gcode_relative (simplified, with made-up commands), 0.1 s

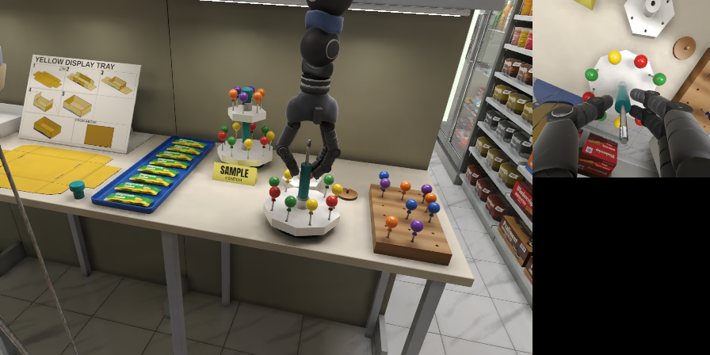R 306 -674 117, 1 0 -100, -2 -100 0, 26, tips 0 -25 176, 15 24 178, -15 24 178. Base. Camera -384 -432 464, 87 -19 -46, -19 -98 5

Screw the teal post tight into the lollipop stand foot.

G91 G1 X0.0 Y0.0 Z0.0 A0.0 B0.0 C0.0 S20.4
M100 (thumb) 0.0 2.7 0.0
M100 (index) 0.0 -2.5 0.0
M100 (middle) 0.0 -2.9 0.1
